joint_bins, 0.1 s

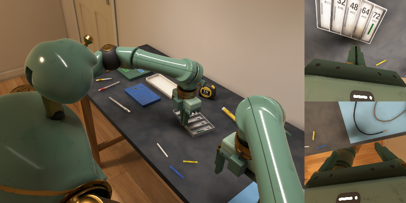R joints 146 67 -100 116 161 -132 99, 469 -323 150, 0 0 -100, 0 -100 0, 110. L joints 124 8 -97 73 138 -108 92, 606 10 51, -1 0 -100, -12 -99 0, 3. Torso joints 119. Camera 87 -502 659, 48 66 -58, 81 -59 0

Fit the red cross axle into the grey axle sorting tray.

128 128 128 128 128 128 128 255 125 132 130 118 125 124 113 0 128
